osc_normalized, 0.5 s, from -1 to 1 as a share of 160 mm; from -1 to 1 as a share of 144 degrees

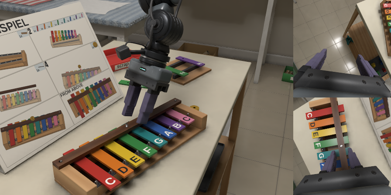R 570 -333 74, 42 1 -91, 3 -100 0, 38. L 456 93 164, 40 -15 -91, -26 -97 5, 94. Base. Camera 1030 160 474, -63 -62 -47, -71 70 2

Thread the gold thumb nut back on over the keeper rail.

[-0.472, 0.025, 0.029, -0.010, 0.061, 0.026, 0.07, 0.000, 0.000, 0.000, 0.000, 0.000, 0.000, -1.00, 0.000, 0.000, 0.000]
